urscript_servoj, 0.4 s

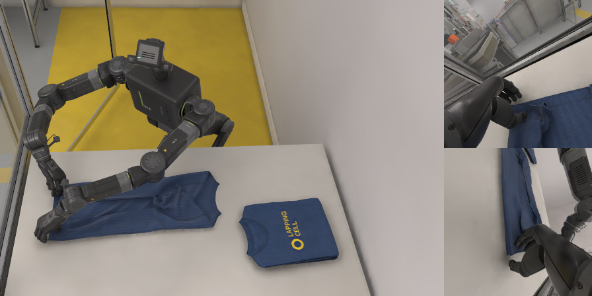R joints 78 39 -62 85 93 -64 -65, 605 -126 818, 37 5 -93, -8 100 2, 33, tips 15 23 125, 21 70 125, 4 71 125, -13 71 121, -28 74 110. L joints 95 3 -83 33 83 -48 -3, 754 6 819, 7 -4 -100, -84 53 -8, 33, tips 15 -23 124, 21 -71 125, 4 -71 125, -13 -71 122, -27 -73 109. Torso joints 172. Base. Camera 1244 970 2465, -57 -31 -76, -55 83 8
servoj([1.3591, 0.6755, -1.0748, 1.4806, 1.6180, -1.1093, -1.1336]) # right
rq_move(169) # right
set_thumb([0.015, 0.023, 0.125]) # right
set_index([0.021, 0.070, 0.125]) # right
set_middle([0.004, 0.071, 0.125]) # right
set_ring([-0.013, 0.071, 0.121]) # right
set_little([-0.028, 0.074, 0.110]) # right
servoj([1.6554, 0.0477, -1.4410, 0.5843, 1.4420, -0.8348, -0.0457]) # left
rq_move(169) # left
set_thumb([0.015, -0.023, 0.124]) # left
set_index([0.021, -0.071, 0.125]) # left
set_middle([0.004, -0.071, 0.125]) # left
set_ring([-0.013, -0.071, 0.122]) # left
set_little([-0.027, -0.073, 0.109]) # left
set_torso([0.172])
set_base([0.000, 0.000, 0.0000])

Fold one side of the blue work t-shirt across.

servoj([1.3587, 0.6684, -1.0786, 1.4662, 1.6149, -1.1127, -1.1406]) # right
rq_move(168) # right
set_index([0.021, 0.071, 0.125]) # right
set_middle([0.004, 0.071, 0.126]) # right
set_little([-0.028, 0.073, 0.110]) # right
servoj([1.6520, 0.0265, -1.4325, 0.5387, 1.4545, -0.8410, -0.0785]) # left
rq_move(164) # left
set_thumb([0.015, -0.022, 0.124]) # left
set_index([0.021, -0.070, 0.126]) # left
set_middle([0.004, -0.071, 0.126]) # left
set_ring([-0.013, -0.072, 0.122]) # left
set_little([-0.028, -0.073, 0.109]) # left
set_base([0.000, 0.000, -0.0004])
